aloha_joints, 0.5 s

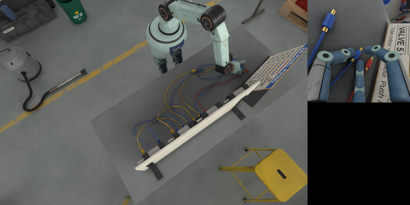R joints -7 55 97 -95 -52 90, 518 268 868, 8 81 -58, 90 19 40, 24, tips 0 -17 145, 19 11 147, -16 13 146. Torso joints 314. Base. Camera 835 -601 2083, -35 14 -93, 55 83 -8
[-0.125, 0.967, 1.691, -1.651, -0.914, 1.563, 0.17, 0.000, -0.017, 0.145, 0.019, 0.011, 0.147, -0.016, 0.013, 0.146, 0.314, 0.000, 0.000, 0.000]

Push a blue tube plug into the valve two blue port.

[-0.127, 0.990, 1.674, -1.644, -0.906, 1.556, 0.00, 0.000, -0.009, 0.143, 0.005, 0.003, 0.140, -0.005, 0.003, 0.141, 0.313, 0.000, 0.000, 0.000]
